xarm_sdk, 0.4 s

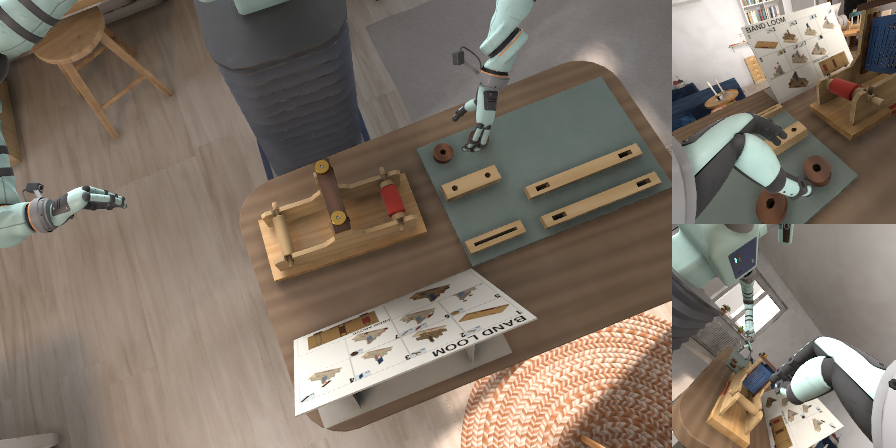R 382 -392 252, 5 71 -71, 5 71 71, 0, tips 9 36 101, 18 39 104, 3 43 106. L 398 316 96, -3 -48 -88, -100 6 0, 63, tips 13 -1 105, 18 -77 105, 3 -77 105. Base. Camera 851 -3 1117, -32 -1 -95, 29 95 -10
right.set_servo_cartesian([381.6, -392.4, 251.9, 135.0, 0.0, 175.6])
right.set_gripper_position(0)
right.move_thumb(8.8, 36.5, 101.2)
right.move_index(17.7, 38.7, 104.3)
right.move_middle(3.1, 42.8, 106.1)
left.set_servo_cartesian([397.6, 315.9, 96.4, -180.0, -28.7, -93.4])
left.set_gripper_position(669)
left.move_thumb(13.0, -1.0, 104.6)
left.move_index(17.8, -76.9, 104.8)
left.move_middle(3.0, -77.0, 104.8)
base.move(0.0, 0.0, 0.0)

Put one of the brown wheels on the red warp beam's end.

right.set_servo_cartesian([381.4, -392.6, 251.8, 135.0, -0.1, 175.6])
right.move_thumb(9.7, 37.1, 101.5)
right.move_index(17.9, 38.6, 104.7)
right.move_middle(3.7, 40.3, 104.8)
left.set_servo_cartesian([397.9, 308.8, 69.6, -180.2, -30.3, -89.8])
left.set_gripper_position(673)
left.move_index(17.8, -77.1, 104.8)
left.move_middle(3.0, -77.2, 104.8)
